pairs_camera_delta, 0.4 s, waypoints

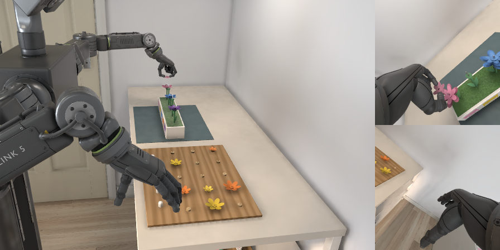R -72 133 594, -4 91 42, 100 0 9, 81, tips 13 -10 103, 18 89 104, 3 90 105, -11 90 102, -24 88 86. L -99 -231 1644, -4 91 42, -99 4 -17, 10, tips 15 -23 91, 15 -54 92, 5 -37 55, -8 -35 50, -18 -34 45. Base. Camera 661, 4 -91 -42

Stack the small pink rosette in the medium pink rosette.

R: position x=+0 y=+1 z=-1 rotation rx=+0.0 ry=+0.0 rz=+0.0 | L: position x=-1 y=+18 z=+10 rotation rx=+0.1 ry=+0.6 rz=+0.3 grip=-10 thumb thumb_x=+0 thumb_y=-3 thumb_z=-1 index index_x=+0 index_y=+5 index_z=-2 middle middle_x=+0 middle_y=+0 middle_z=+0 ring ring_x=+0 ring_y=+1 ring_z=+1 little little_x=+0 little_y=+0 little_z=+0 | base forward=+0 left=+0 turn_left=+0.0
